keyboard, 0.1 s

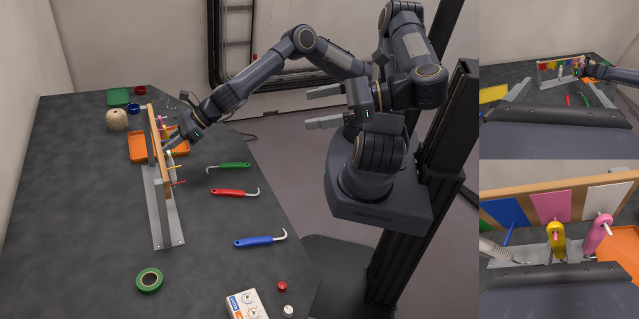R -201 631 860, -78 58 -25, -29 3 96, 23. L 165 380 666, -93 33 16, 16 -3 99, 110. Camera 764, 2 62 79, 100 -3 0

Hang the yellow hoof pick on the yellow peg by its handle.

R> d8 r1 w2 x22
